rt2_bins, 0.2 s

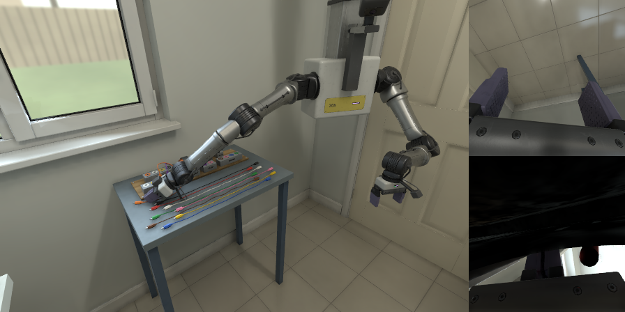R 297 -944 824, 6 -85 -52, 100 7 0, 1. L 449 8 765, 0 0 -100, 0 -100 0, 94. Base. Camera 1133 -692 1371, -90 12 -43, 15 99 -5

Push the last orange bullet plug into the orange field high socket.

0 128 128 128 128 128 128 213 128 128 128 128 128 128 0 128 128 128
